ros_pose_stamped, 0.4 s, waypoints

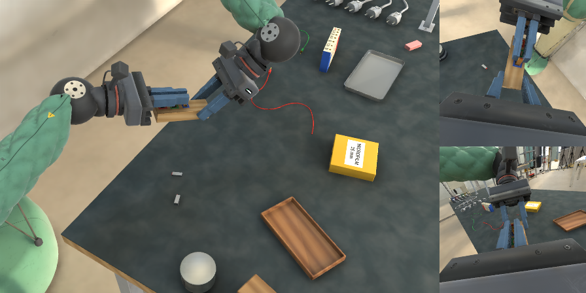R 764 232 194, 70 69 -20, 70 -71 0, 7. L 794 257 157, -55 -54 -64, -70 71 0, 36. Camera 1133 -367 811, -29 61 -74, 90 44 2
right_pose: {position: {x: 0.7636, y: 0.2322, z: 0.1936}, orientation: {x: -0.717, y: -0.293, z: -0.585, w: 0.239}}
right_gripper: {position: 0.0073}
left_pose: {position: {x: 0.7935, y: 0.2566, z: 0.1571}, orientation: {x: 0.345, y: -0.838, z: 0.161, w: 0.391}}
left_gripper: {position: 0.0355}

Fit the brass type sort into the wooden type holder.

right_pose: {position: {x: 0.7640, y: 0.2318, z: 0.1914}, orientation: {x: -0.717, y: -0.293, z: -0.586, w: 0.239}}
right_gripper: {position: 0.0000}
left_pose: {position: {x: 0.7937, y: 0.2569, z: 0.1572}, orientation: {x: 0.344, y: -0.838, z: 0.161, w: 0.392}}
left_gripper: {position: 0.0000}
